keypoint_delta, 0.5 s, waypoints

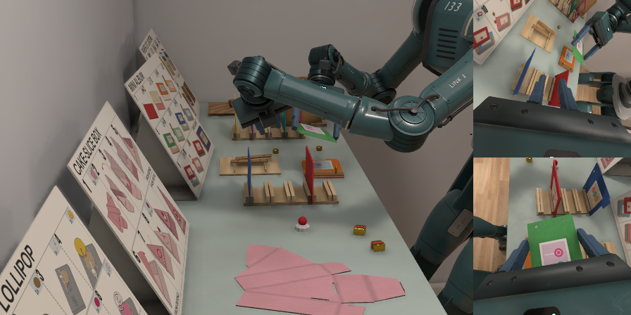R 182 486 1834, -15 72 -68, -96 -28 -8, 93. L 62 419 1624, 17 65 74, 92 -37 10, 26. Base. Camera 597, 0 29 96, 100 2 0

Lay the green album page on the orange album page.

R502547528535480498534542519 L488521453463528488456499495 B500500500
